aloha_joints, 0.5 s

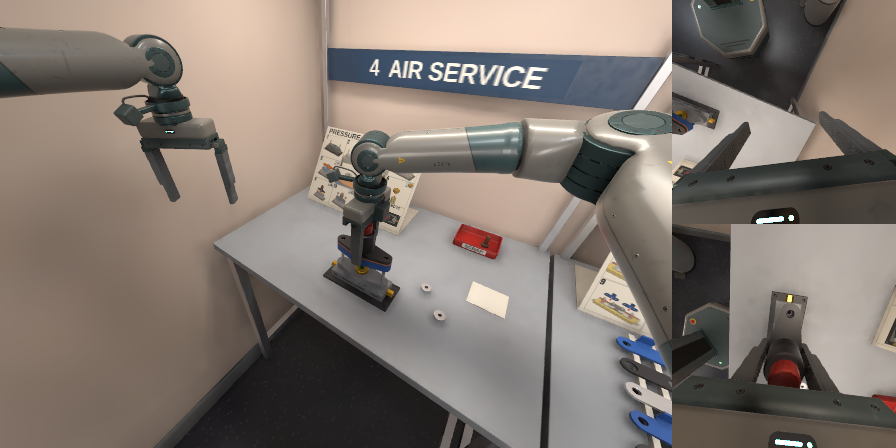R joints 105 18 -103 95 -77 80 16, 602 -31 968, 0 0 -100, 85 -53 0, 58. L joints 130 46 -122 93 117 -88 38, 611 344 1112, 0 0 -100, 0 100 0, 128. Torso joints 664. Base. Camera 144 8 1403, 79 5 -60, 7 -100 0
[2.276, 0.806, -2.136, 1.621, 2.034, -1.532, 0.670, 1.00, 1.826, 0.321, -1.800, 1.666, -1.347, 1.405, 0.285, 0.45, 0.664, 0.000, 0.000, 0.000]

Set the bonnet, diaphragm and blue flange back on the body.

[2.276, 0.806, -2.136, 1.622, 2.034, -1.532, 0.671, 1.00, 1.811, 0.320, -1.808, 1.671, -1.364, 1.391, 0.293, 0.37, 0.664, 0.000, 0.000, 0.000]
